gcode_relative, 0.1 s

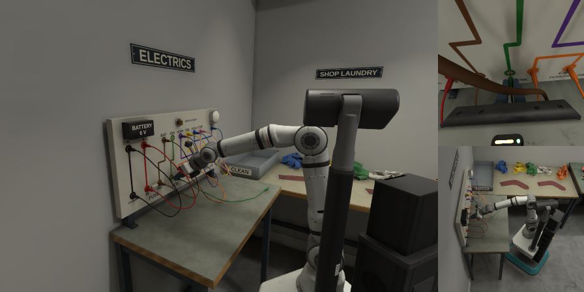R 519 412 129, 62 49 -62, 62 -79 0, 10. Base. Camera -420 597 492, 90 -37 -23, -38 -93 0

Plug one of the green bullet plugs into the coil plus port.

G91 G1 X3.8 Y3.0 Z0.2 A0.0 B0.0 C0.0 S0.0
